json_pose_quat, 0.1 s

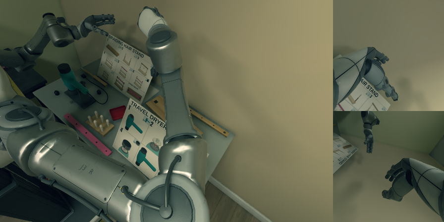R 571 -206 580, 91 25 -32, -16 95 28, 37, tips 14 24 134, 25 77 135, 7 78 135, -11 43 71. L 603 154 430, 61 -79 3, -78 -61 -13, 104, tips 9 10 133, 25 -112 135, 7 -113 135, -11 -113 131. Base. Camera 121 -585 861, 52 34 -78, 66 -75 11
{"right": {"position": [0.571, -0.206, 0.580], "rotation": [0.560, 0.017, 0.812, 0.164], "gripper": 0.037, "thumb": [0.014, 0.024, 0.134], "index": [0.025, 0.077, 0.135], "middle": [0.007, 0.078, 0.135], "ring": [-0.011, 0.043, 0.071]}, "left": {"position": [0.603, 0.154, 0.430], "rotation": [0.274, 0.603, -0.349, 0.663], "gripper": 0.104, "thumb": [0.009, 0.010, 0.133], "index": [0.025, -0.112, 0.135], "middle": [0.007, -0.113, 0.135], "ring": [-0.011, -0.113, 0.131]}, "base": [0.000, 0.000, 0.000]}

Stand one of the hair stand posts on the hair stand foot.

{"right": {"position": [0.559, -0.209, 0.542], "rotation": [0.550, -0.056, 0.824, 0.125], "gripper": 0.038, "index": [0.025, 0.078, 0.135], "ring": [-0.011, 0.043, 0.072]}}
